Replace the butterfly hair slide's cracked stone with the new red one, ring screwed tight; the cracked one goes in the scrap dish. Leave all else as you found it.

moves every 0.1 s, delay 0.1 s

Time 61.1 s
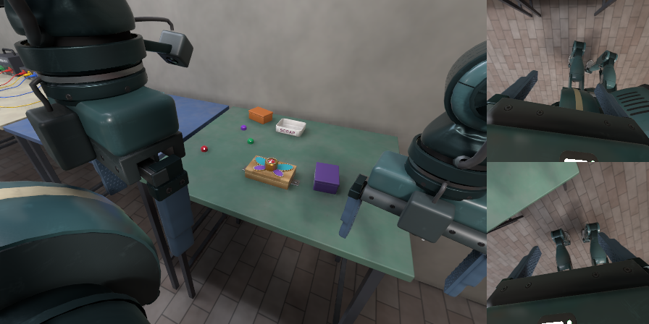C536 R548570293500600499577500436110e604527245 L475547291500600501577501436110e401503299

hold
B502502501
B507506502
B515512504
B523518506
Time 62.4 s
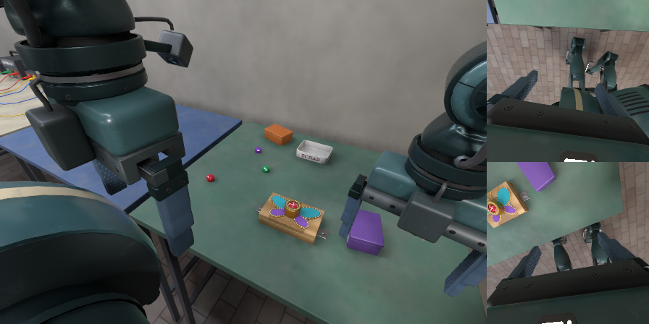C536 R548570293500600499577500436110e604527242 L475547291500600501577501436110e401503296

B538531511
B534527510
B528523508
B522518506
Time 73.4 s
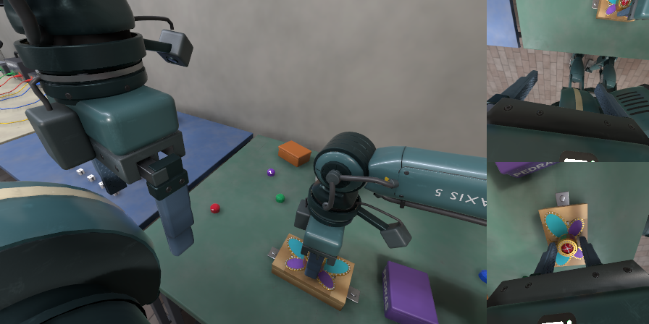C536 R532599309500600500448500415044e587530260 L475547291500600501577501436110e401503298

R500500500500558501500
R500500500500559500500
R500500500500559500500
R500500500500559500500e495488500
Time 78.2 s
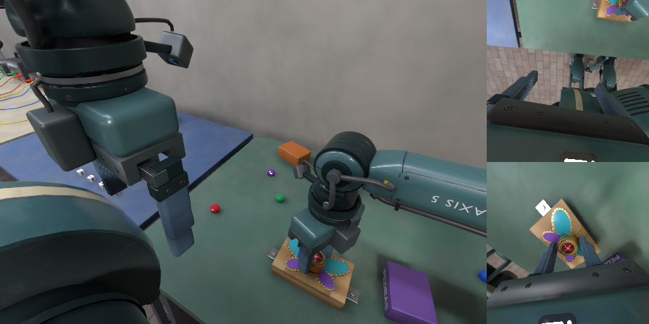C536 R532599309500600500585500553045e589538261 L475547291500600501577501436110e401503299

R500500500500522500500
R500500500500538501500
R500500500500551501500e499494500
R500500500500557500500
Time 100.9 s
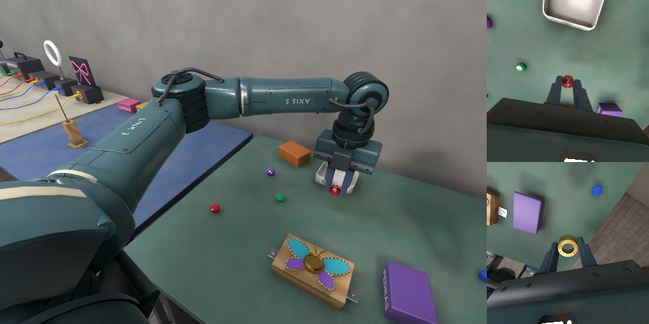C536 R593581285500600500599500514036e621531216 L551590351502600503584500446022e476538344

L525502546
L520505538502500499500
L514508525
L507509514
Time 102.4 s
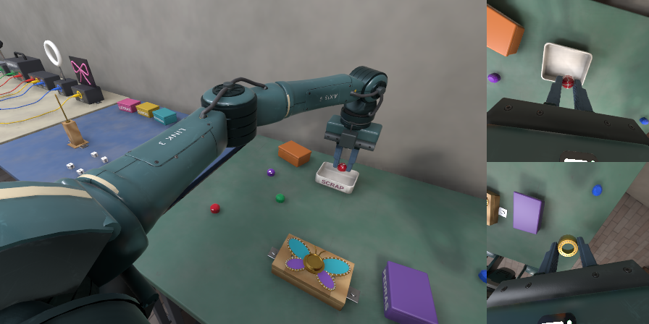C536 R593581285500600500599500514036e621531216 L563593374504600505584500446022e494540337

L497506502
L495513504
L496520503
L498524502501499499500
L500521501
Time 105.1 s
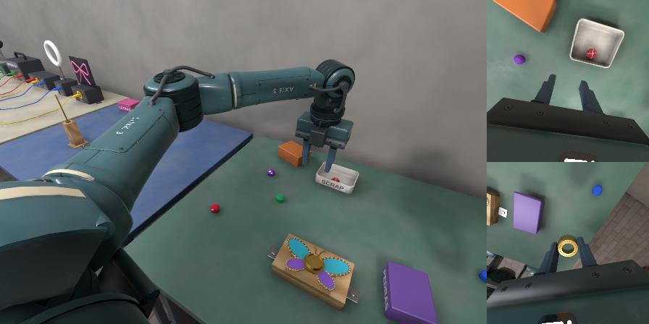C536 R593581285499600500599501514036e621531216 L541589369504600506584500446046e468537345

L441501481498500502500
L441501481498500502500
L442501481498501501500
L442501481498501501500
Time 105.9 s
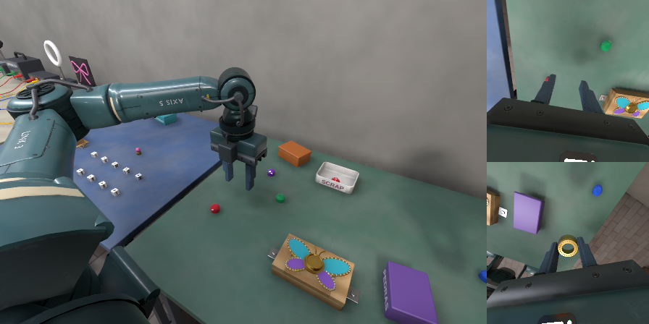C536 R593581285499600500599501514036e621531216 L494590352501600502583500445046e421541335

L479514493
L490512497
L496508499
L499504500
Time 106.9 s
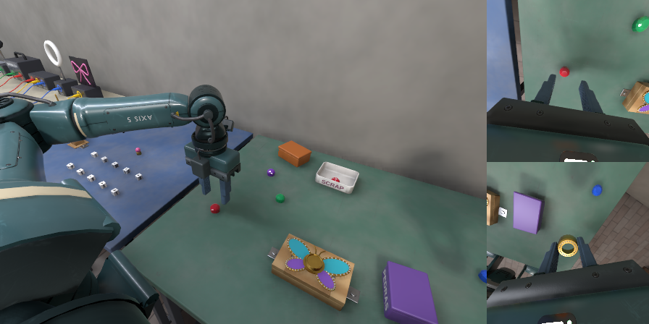C536 R593581285500600500599500514036e621531216 L483596349500600500583500445046e411543329

L495515503
L496522503
L498523502
L499520501
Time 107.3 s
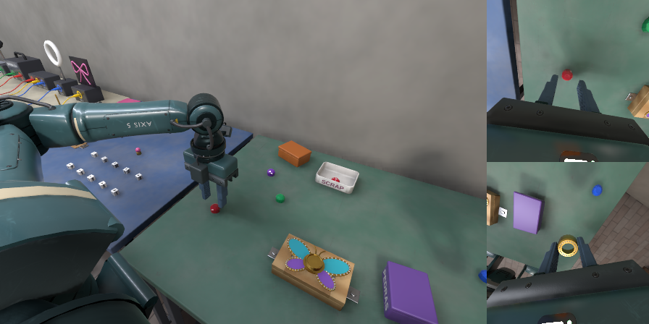C536 R593581285500600500599500514036e621531216 L482601350500600500583500445038e410544328

L500513500
L500506500
hold
hold
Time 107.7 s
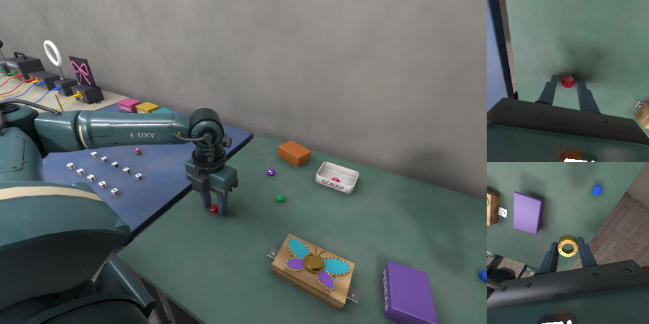C536 R593581285500600500599500514036e621531216 L481607350500600501583500444038e410545328

L500500500499500500462
hold
hold
hold
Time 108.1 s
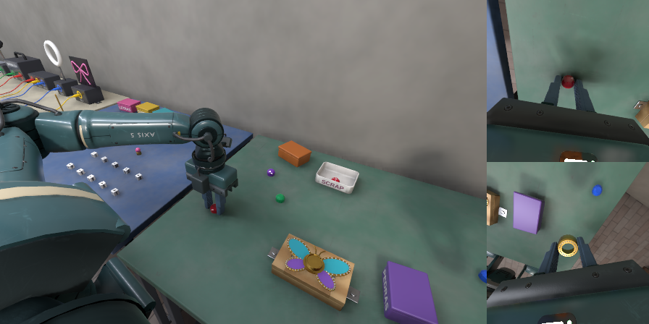C536 R593581285500600500599500514036e621531216 L481607350500600500583500444024e410545328

hold
hold
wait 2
L500490499
L502480498
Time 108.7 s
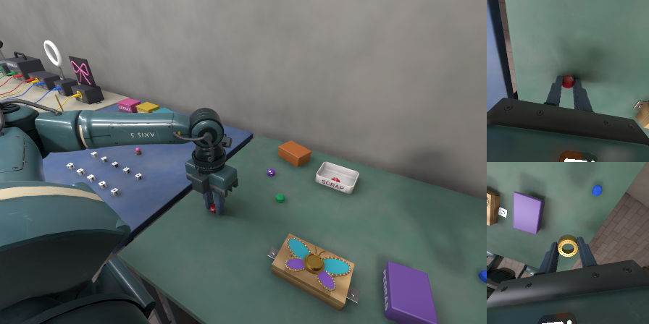C536 R593581285500600500599500514036e621531216 L481607350500600500583500444022e410545328

L508470494
L516468487
Re500500500 L528471477e521490515
L538479469
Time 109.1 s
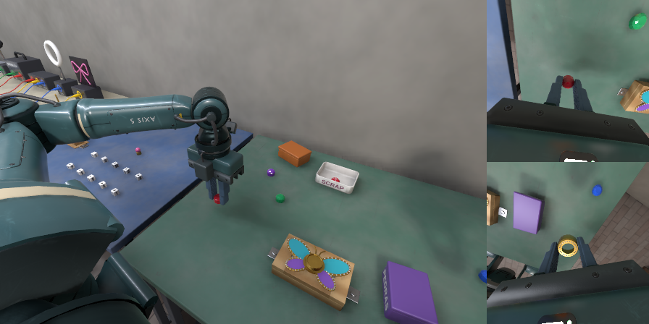C536 R593581285500600500599500514036e621531216 L486595346500600500583500445022e412543330

L544488464
L546496463500500500500
L547499462
L548500461e557493518
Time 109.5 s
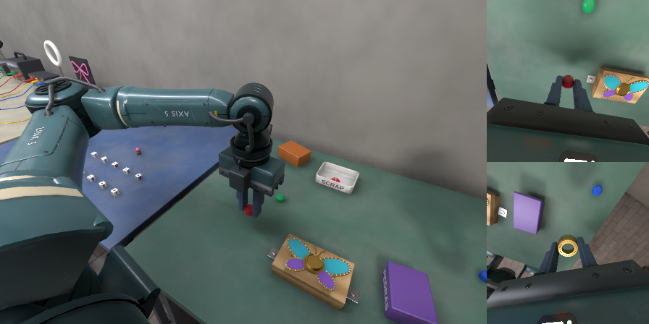C536 R593581285500600500599500514036e621531216 L505591331500600500583500445022e428540339

L547500462e559490513
L544501464500500500500
L538505470
L530509476
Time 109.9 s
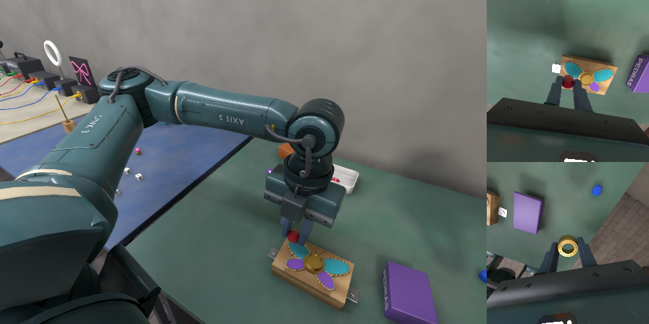C536 R593581285500600500599500514036e621531216 L525591316500600500583501444022e454537345

R500500500 L518511486
L508512494
L502509498
hold
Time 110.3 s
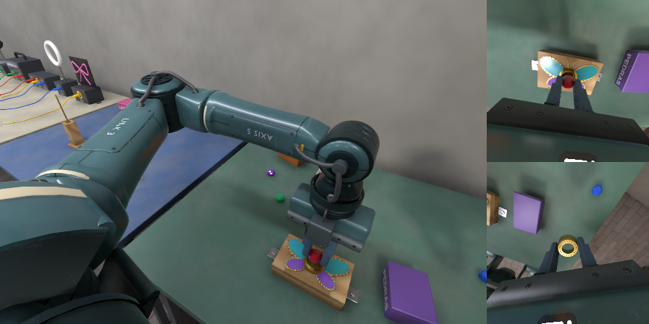C536 R593581285500600500599500514036e621531216 L532596310500600500583500445022e466538345

L500500500
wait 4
L500501501
L500502501
L500504500
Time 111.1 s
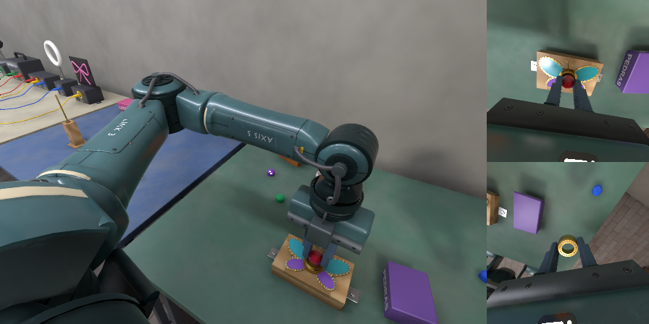C536 R593581285500600500599500514036e621531216 L532596310500600500583500444022e466539345

L500504500
L500504500
L500504500
hold
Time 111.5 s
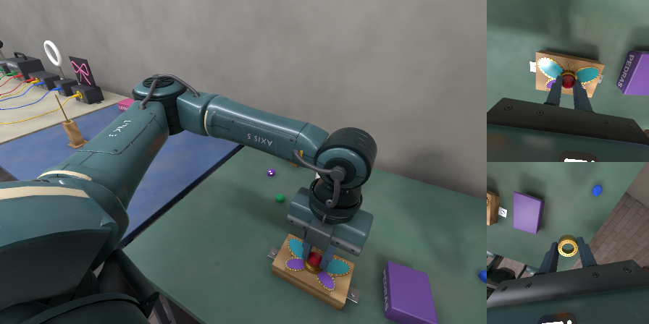C536 R593581285500600500599500514036e621531216 L532597311500600500583500444022e466540345

hold
hold
L500501500500500500513
hold
hold
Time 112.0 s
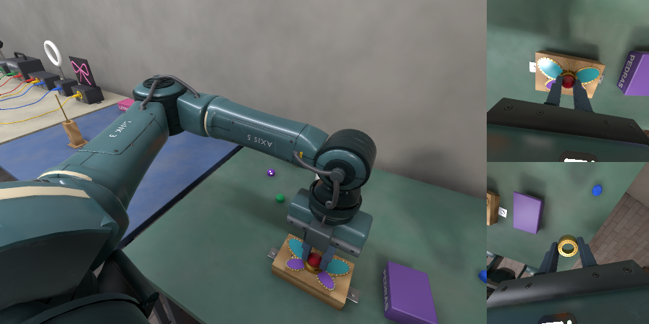C536 R593581285500600500599500514036e621531216 L532598310500600500583500444024e466540345

hold
L500495500
L500485500
R495500502500499500500 L498473503
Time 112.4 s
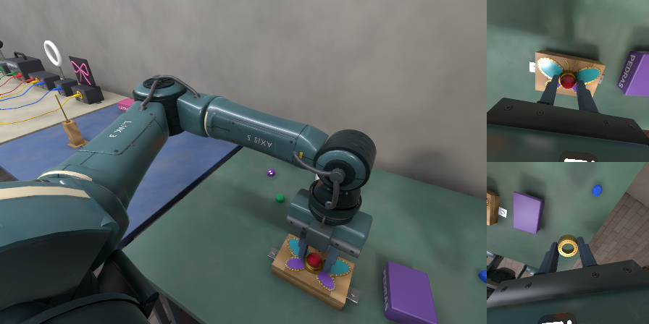C536 R593581285500600500599500514036e621531216 L532598310500600500583500444035e466540345

R487500505500497500500 L493463508
R475501510500493499500 L484461517
R463501515500489500500 L474466528
R454502519500487500500 L465476538500500500535e452494496
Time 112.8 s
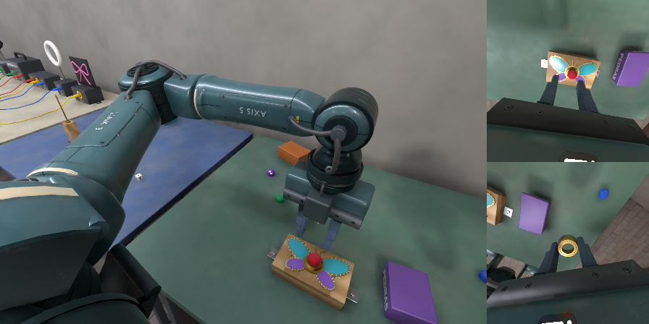C536 R587581287500600500598500519036e620531220 L528584314500600500583500445035e460534345

R448503521500486500500 L460486544e447500493
R444503522500486500500 L458493546e448505490
R444504522500487501500 L458498546e452509488
R445506522501488501500 L458500546e457509486
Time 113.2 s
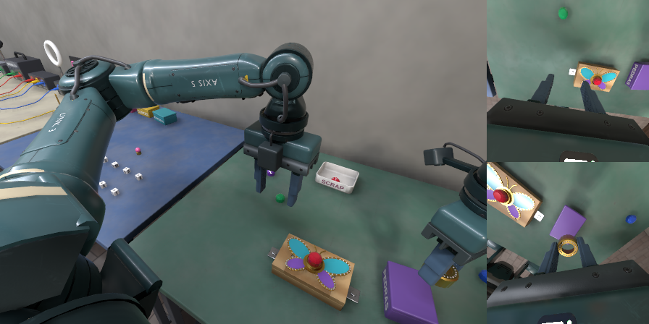C536 R566582295501600499592500538036e612530237 L512576331501600500583499445057e439533342

R444508522501489500500 L458500547e462507485
R447509521500492500500 L462500543
R453512519500495500500 L467500537
R465516514 L475500528
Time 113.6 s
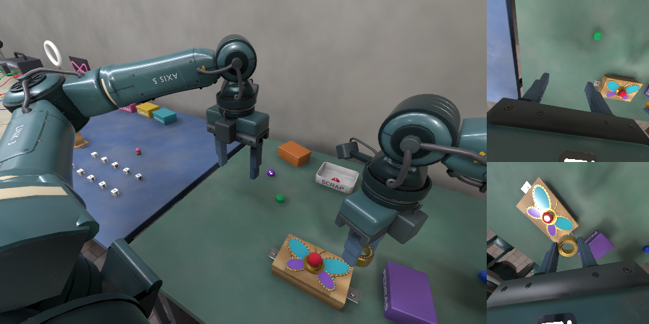C536 R543585305500600499585500552036e597531253 L494576350500600500583500445070e423537336

R478519509 L482500519
R489519505 L490500511
R496516502 L496500505500500500500
R499512500
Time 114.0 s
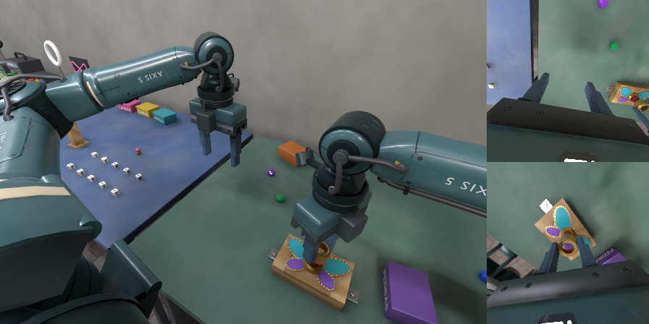C536 R532593309500600500584500553036e589535260 L486576359500600500583500445070e418539333

R501506500
R501502500
hold
hold
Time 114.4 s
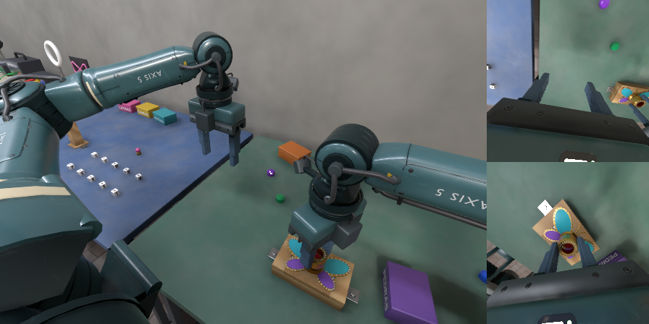C536 R532596309500600500585500553036e589536260 L486577360500600500583500445070e418539333

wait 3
R500501500
R500502501
R500503501
R500503500
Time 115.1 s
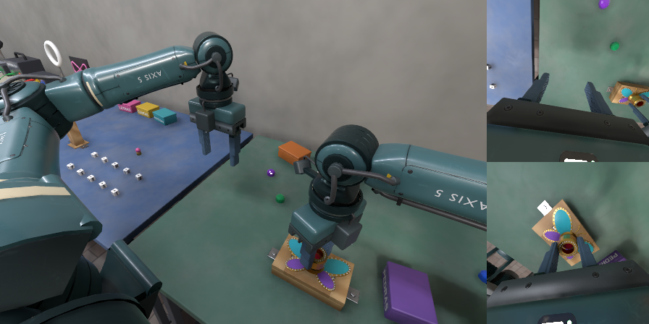C536 R532596309500600500585500553036e589537261 L486577359500600500583500445070e418539333

R500503500
R500503500
hold
hold
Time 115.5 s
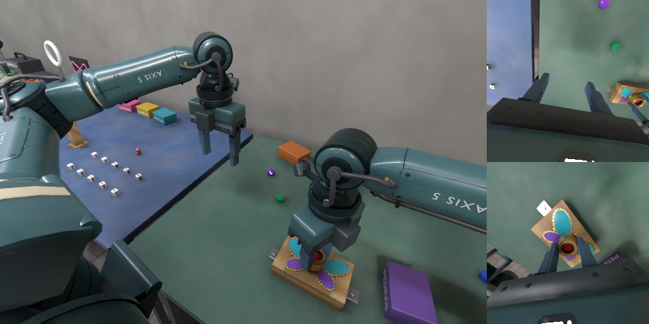C536 R532598309500600500585500553036e588537261 L486577359500600500583500445070e418539333

hold
R500501500
hold
R500502500
R500502500500501500500
R501501500500510500500
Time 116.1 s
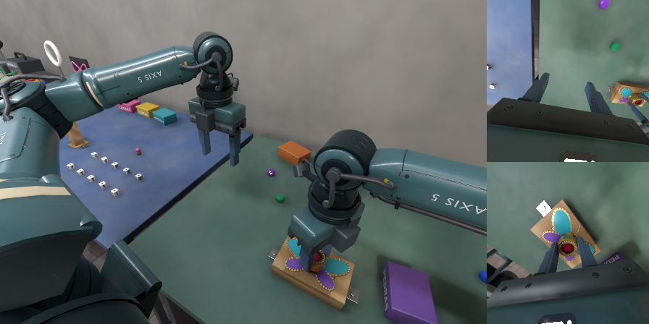C536 R532598309500600500585500553036e588538261 L486577359500600500583500445070e418539333

R501500500500522500500
R501501500500538500500
R500501500500551501500
R500501500500558501500
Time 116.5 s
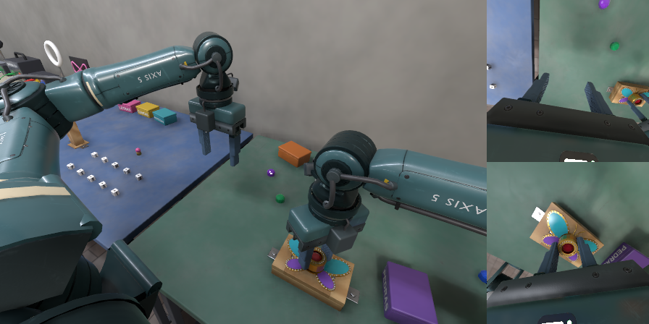C536 R532598309500600500597500525036e589537261 L486577359500600500583500445070e418539333

R500501500500559500500
R500501500500557500500
R500501500500558501500e500493499
R500501500500558501500
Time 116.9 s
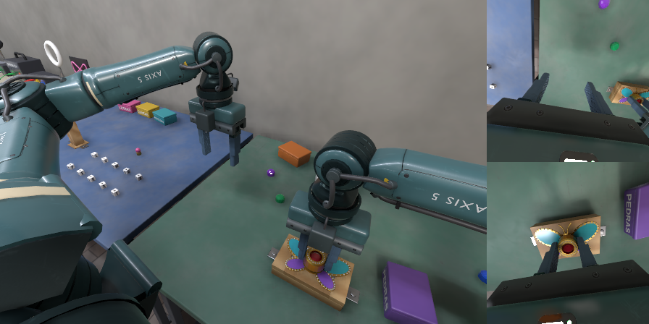C536 R532598309500600500583499445036e588536261 L486577359500600500583500445070e418539333

R500501500500558500500
R500501499500558500500
R500501499501558500500
R500501500501559501500
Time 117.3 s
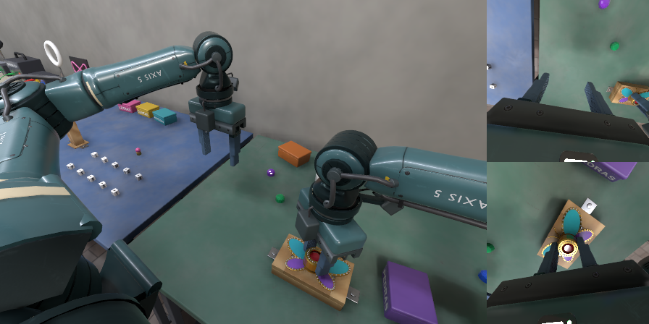C536 R532598309500600499514499401036e588533260 L486576359500600500583500445070e418539333

R500501500500558501500
R500501500500557501500
R500501500500558500500
R500501500500559500500
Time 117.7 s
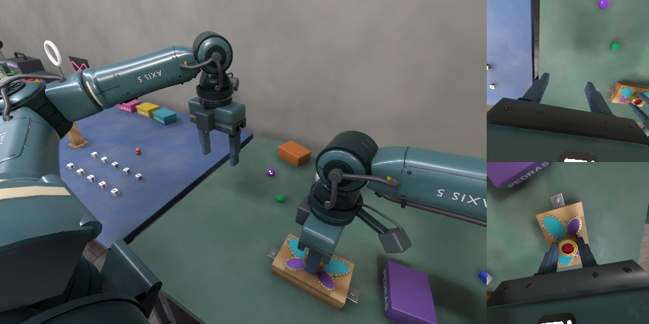C536 R532598309500600500436500423036e588531260 L486576359500600500583500445070e418539333

R500501500500559500500
R500501500500558500500
R500501500500558500500e496489500
R500501500500558500500
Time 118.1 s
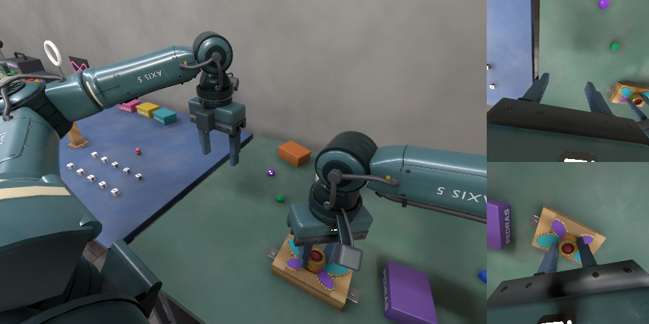C536 R532598309500600500400500498036e587529260 L486576359500600500583500445070e418539333

R500501500500559500500
R500501500500558500500
R500501500500558500500
R500501500500559500500
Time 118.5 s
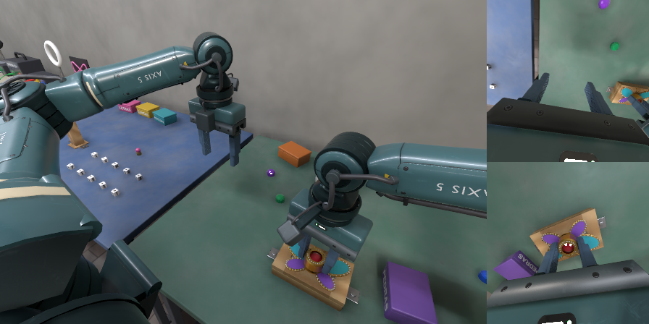C536 R532599309500600500432500573036e585525260 L486577359500600500583500445070e418539333

R500501500500556501500
R500501500500549501500
R500501500500539500500
R500501500500526500500
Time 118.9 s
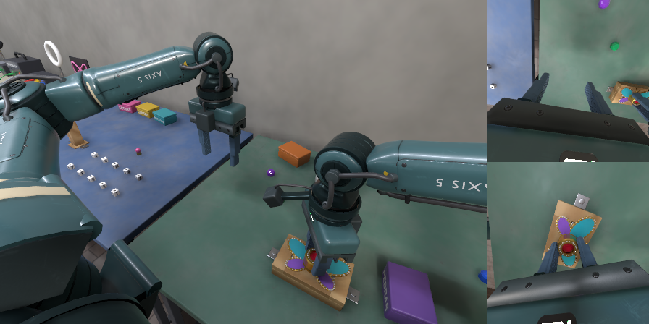C536 R532599309500600500505500600036e584521260 L486577359500600500583500445070e418539333

R500501500500516500510
R500501500500508500509
hold
hold
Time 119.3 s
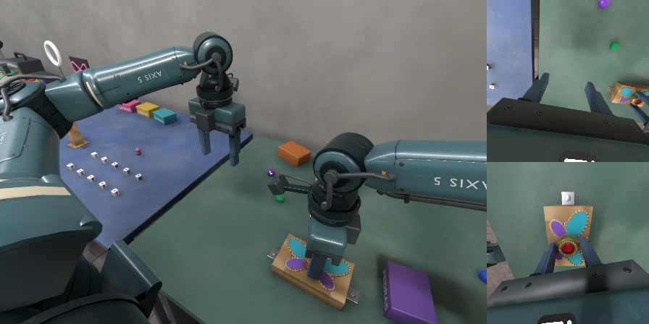C536 R532599309500600500532500595045e583520260 L486577359500600500583500445070e418539333

R500500500500498500500
R500500500500489500500
R500500500500478500500
R500500500500463500500
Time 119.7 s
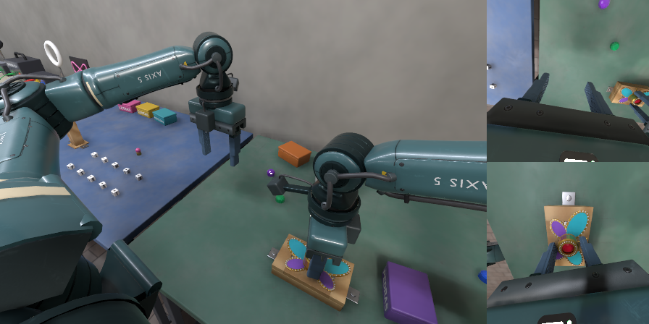C536 R532599309500600500527500596045e583520260 L486577359500600500583500445070e418539333

R500500500500451500500
R500500500500445500500
R500500500501444500500
R500500500501443500500
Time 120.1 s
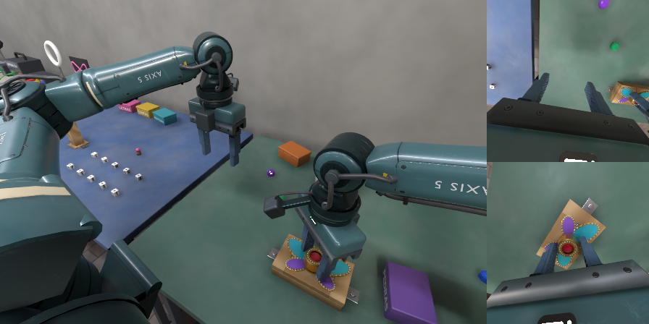C536 R532599309500600500463500593045e585524260 L486577359500600500583500445070e418539333

R500500500500443499500
R500500500500443499500
R500500500500444500500
R500500500500444500500
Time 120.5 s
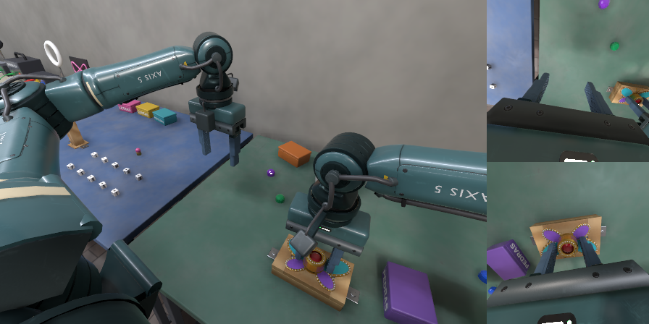C536 R532599309500600500407500536045e586527260 L486577359500600500583500445070e418539333

R500500500500444500500
R500500500500444499500
R500500500500443500500
R500500500500444500500
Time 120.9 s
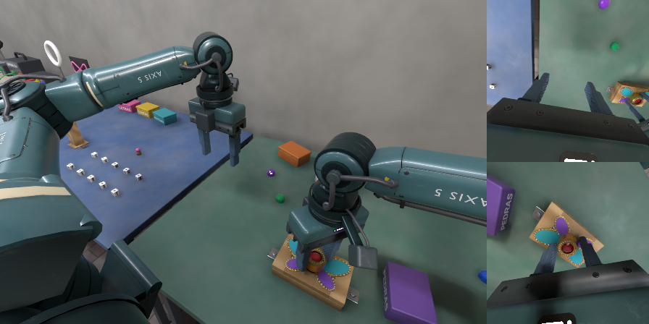C536 R532599309500600500410500456045e587531260 L486577359500600500583500445070e418539333

R501500500501443500500
R500500499500444500500
R500500500500443500500
R500500500500443499500
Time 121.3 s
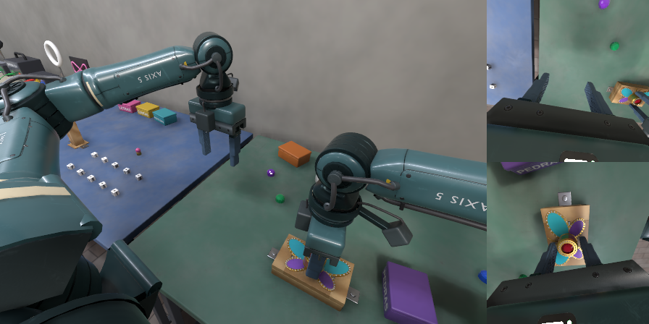C536 R532599309500600500471500404045e588534260 L486577359500600500583500445070e418539333

R500500500500444499500
R499500500500443500500e500501500
R500500500500444500500
R500500500500452500500
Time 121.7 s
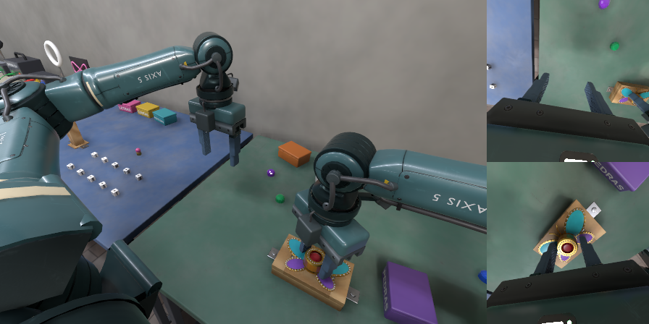C536 R532599309500600500551500414045e588535260 L486577359500600500583500445070e418539333

R500500500500462500500
R500500500500475500500
R500500500500485500460
R500500500500493500460
